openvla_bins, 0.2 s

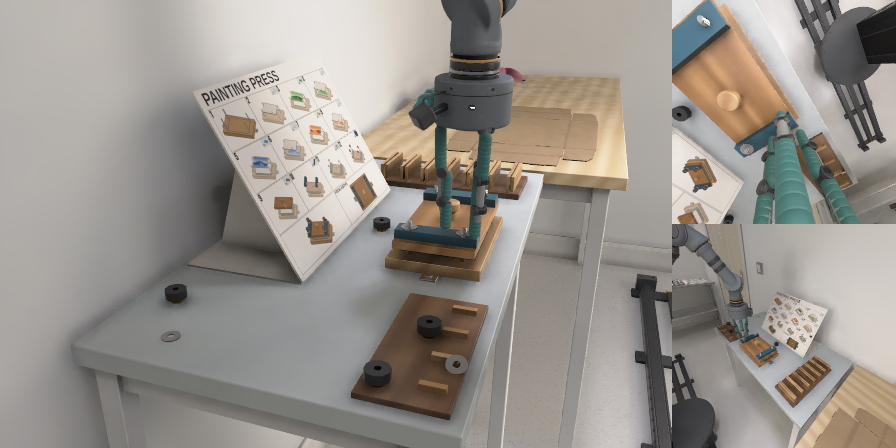R 182 -7 895, 2 93 37, 98 6 -20, 38. Base. Camera 416, -2 -93 -37

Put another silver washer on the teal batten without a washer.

123 131 103 128 118 124 76 128 128 128
